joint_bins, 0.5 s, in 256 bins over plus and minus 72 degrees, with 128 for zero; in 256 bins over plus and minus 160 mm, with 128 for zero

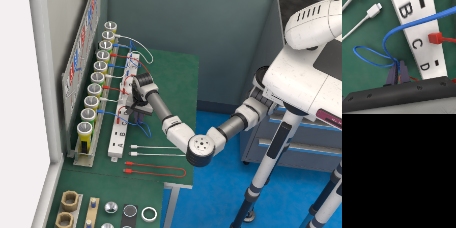R joints -82 86 89 110 94 92 45, 658 214 800, 0 1 -100, 96 28 0, 8. Torso joints 557. Base. Camera 24 1297 2285, 28 -60 -75, -84 -53 12

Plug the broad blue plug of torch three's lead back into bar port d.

122 129 127 137 126 129 126 1 128 128 128 128
